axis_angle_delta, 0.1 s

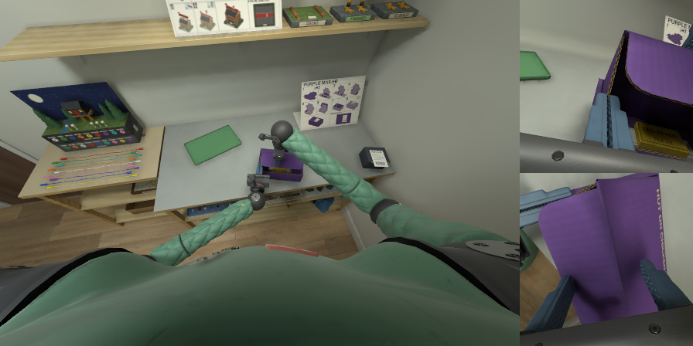R 643 -113 182, 16 -3 -99, 97 -16 16, 76. L 633 -21 115, 99 -12 -9, -12 -99 3, 2. Base. Camera 128 -4 888, 51 -2 -86, -3 -100 0

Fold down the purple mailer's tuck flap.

right position: 0.0 0.0 -0.1; rotation: -0.36 -0.92 -0.13 0.2; gripper: 7.6
left position: 0.0 0.0 0.0; rotation: 0.62 0.78 -0.02 0.1; gripper: 1.6
base: 0.0 0.0 0.0
